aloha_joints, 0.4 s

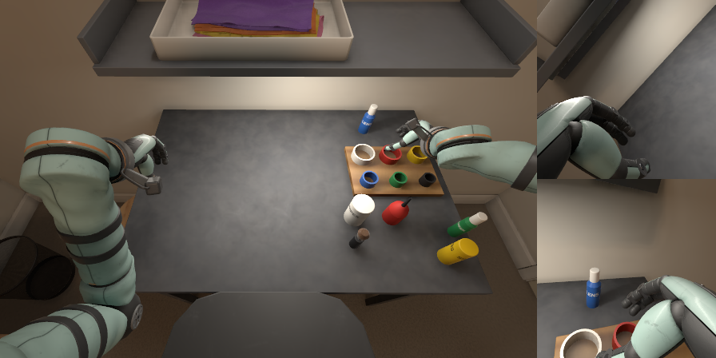R joints 44 77 -59 111 40 -55 138, 540 -323 141, 35 42 -84, 76 -65 -1, 56, tips 13 5 104, 18 74 105, 3 73 105. L joints 20 7 0 144 70 -156 76, 396 213 220, 7 0 -100, -100 1 -7, 29, tips 13 -19 104, 18 -60 105, 3 -60 105. Torso joints 251. Base. Head 0 52. Camera 126 -1 622, 52 0 -85, 0 -100 0
[0.348, 0.125, 0.005, 2.515, 1.227, -2.715, 1.321, 0.36, 0.013, -0.019, 0.104, 0.018, -0.060, 0.105, 0.003, -0.060, 0.105, 0.773, 1.352, -1.026, 1.935, 0.697, -0.965, 2.406, 0.69, 0.013, 0.005, 0.104, 0.018, 0.074, 0.105, 0.003, 0.073, 0.105, 0.251, 0.000, 0.000, 0.000, 0.000, 0.902]

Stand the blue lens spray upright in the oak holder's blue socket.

[0.344, 0.131, 0.001, 2.513, 1.219, -2.702, 1.316, 0.36, 0.013, -0.019, 0.104, 0.018, -0.060, 0.105, 0.003, -0.060, 0.105, 0.840, 1.250, -1.092, 1.653, 0.697, -0.777, 2.248, 0.70, 0.013, 0.005, 0.104, 0.018, 0.073, 0.105, 0.003, 0.074, 0.105, 0.252, 0.000, 0.000, 0.000, 0.000, 0.902]
